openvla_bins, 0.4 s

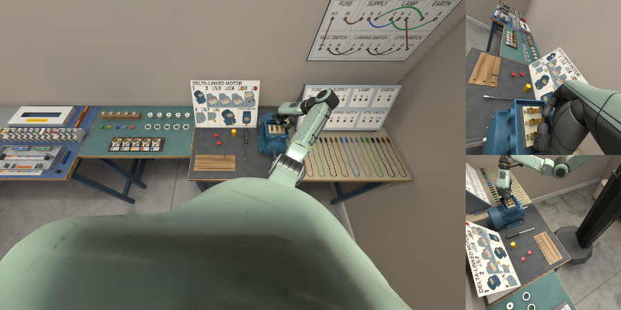R 258 -161 880, -3 47 88, -80 -54 26, 4, tips 22 39 129, 24 72 130, 8 52 89, -14 48 80. Base. Camera 914, 0 -48 -88

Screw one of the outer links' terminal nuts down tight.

124 127 131 128 133 133 8 128 128 128 128 128 128 128 128 128 128 128 128 128 128 128
